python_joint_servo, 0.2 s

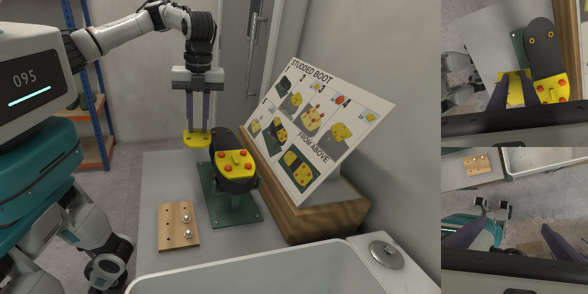R joints -17 129 76 110 -31 114 -114, 236 -229 446, 0 0 -100, 0 -100 0, 128. L joints 117 44 -105 106 110 -89 -20, 434 196 215, 0 0 -100, 98 19 0, 27. Torso joints 326. Base. Camera 549 -387 536, -7 84 -54, 99 12 6
right.servo_j([-0.303, 2.250, 1.318, 1.918, -0.544, 1.984, -1.988])
right.gripper.move(0.128)
left.servo_j([2.046, 0.776, -1.838, 1.850, 1.912, -1.547, -0.354])
left.gripper.move(0.027)
torso.move(0.326)
base.move(0.000, 0.000, 0.000)

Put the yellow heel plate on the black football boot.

left.servo_j([2.070, 0.771, -1.867, 1.814, 1.926, -1.544, 0.087])
left.gripper.move(0.000)
